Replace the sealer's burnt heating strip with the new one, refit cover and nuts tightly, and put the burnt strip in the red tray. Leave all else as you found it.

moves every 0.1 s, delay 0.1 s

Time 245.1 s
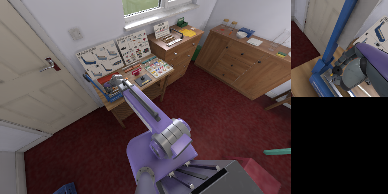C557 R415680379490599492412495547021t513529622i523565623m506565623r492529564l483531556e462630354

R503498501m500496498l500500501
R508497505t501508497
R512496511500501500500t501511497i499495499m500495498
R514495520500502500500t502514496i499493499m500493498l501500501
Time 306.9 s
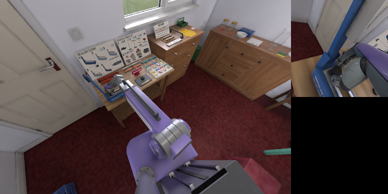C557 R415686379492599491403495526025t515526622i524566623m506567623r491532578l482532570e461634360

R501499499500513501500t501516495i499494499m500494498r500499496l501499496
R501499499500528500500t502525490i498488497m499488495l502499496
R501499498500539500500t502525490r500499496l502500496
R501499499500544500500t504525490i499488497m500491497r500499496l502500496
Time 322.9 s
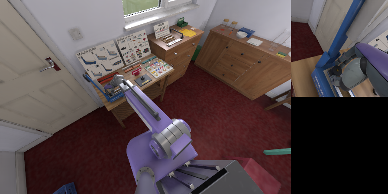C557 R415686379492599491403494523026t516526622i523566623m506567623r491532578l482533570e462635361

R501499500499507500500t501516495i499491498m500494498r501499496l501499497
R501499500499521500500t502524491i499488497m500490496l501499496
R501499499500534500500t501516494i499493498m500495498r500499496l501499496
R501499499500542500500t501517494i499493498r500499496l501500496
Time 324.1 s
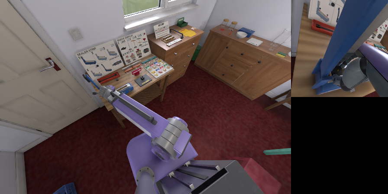C557 R415686379488599505501495600021t513528621i524563622m506565622r492529568l484531558e446634334

R500499500501497499500t501500500i500501500m500501500l500500502
R501499501500480500500t501500500i500501500m500501500
R502500501499465500500t500499500i500502500m500501500
R502500501499456500500t500496500i500504500m500504500
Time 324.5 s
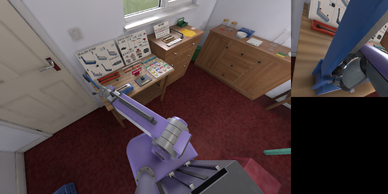C557 R415686379488599504489495599023t515527622i524564622m506566622r492530570l484531560e445634334

R502499501500453501500t499496499i500504500m500502500
R502498502500452501500
R501498502500453501500t500499500i500503500m500501500r500500503l500500504
R500498502500454502500t501505501i500499501m500499501r499501507l499501511
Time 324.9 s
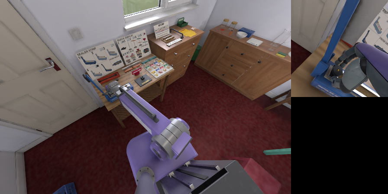C557 R415686379490599496431496572030t514523621i524568622m506569622r492530571l484531560e458634343

R500498501500455502500t501504501m500498501
R501498501499463502500t501505500i500496500m500497501l499501507
R501498500499476501500t501502499i500496499m501500500
R501499500499488501500t501510497i499493498m500497498r500500497l500500499
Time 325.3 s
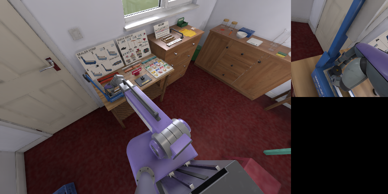C557 R415686379492599491403495525025t515526622i524566623m506567623r491531578l482532570e462634359

Rt502518494i499490498m500493497r501499496l501499497
Rt503526490i498487497m499489496l502499496
Rr500499496l502499496
Rt502525490i498486496m500492497r500499496l501499496
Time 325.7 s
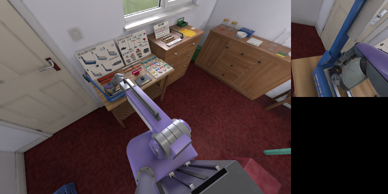C557 R415686379492599490402494519019t515529621i524564623m506563621r492530575l483531566e462635362

R500499500500501500500t502522492i498487497m500494498r500499496l501499496
R500499500500507500500t502520493i498488497m500495498r500499496l501499496
R500499500500516500500t502518494i498491498m500496499r500499496l501500497
R501499500500529500500t502514495i499492498m500498499r500499496
R501499499500539500500t502511497i499494499m500499500r500499496l500500498
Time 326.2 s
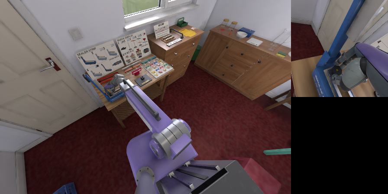C557 R415686379491599490404494528019t514529621i524564623m506563621r492529571l484530561e462635360

R501499499500544500500t503509498i499495499m500501500r500499496l500500498
R500500499501545500500t503508498r500499496l500501499
R500500499501545500500t503507498i499495499l500501499
R499499499501545500500t504506498r500500497
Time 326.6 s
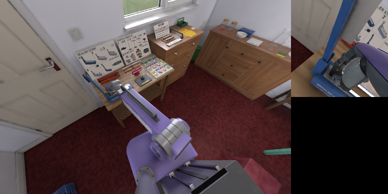C557 R415686379488599496435496576020t513529621i524564623m506564621r492528567l484530558e459634344

R499499499501544500500t504507498m500499500r500501498
R499499500501542499500t503506499i499496499
R499499500501534499500t501502500i500499500r500500501
R499499500501522500500t500501500i500501500m500501500
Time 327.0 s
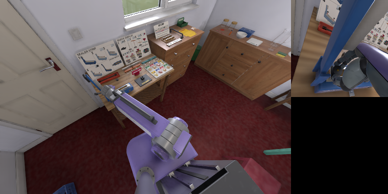C557 R415686379488599503490496599021t513528621i524564623m506564622r492528565l483531557e447634335

R500499500501504500500t501500500
R501499501501488500500t501500500i500502500m500502500
R501500501500472500500t501499500i500502500
R501500500499460500500t501497500i500504500m500503500
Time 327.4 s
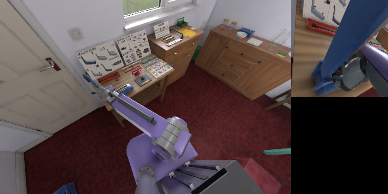C557 R415686379488599505500495600024t512527622i524565623m506566622r492528567l483531557e445634334

R502499501500454500500t501495500i500504500m500504500
R502498501500453501500t501497500i500504500r500500502l500500502
R502498502500453501500i500504500m500503501r499502505
R501498502500453501500t501503500i500496500m500500501r499503511l499502513
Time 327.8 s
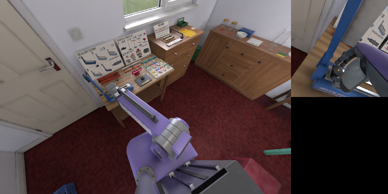C557 R415687379489599498444496583032t514523622i524569623m506570622r492528567l483531558e457634341

R500498502500454502500t501506500m500497501
R500498501499458502500m500496500
R500498501499470501500t501505500m500495500
R501498501499483501500t501506498i499494499m500498499r500500499l500500501
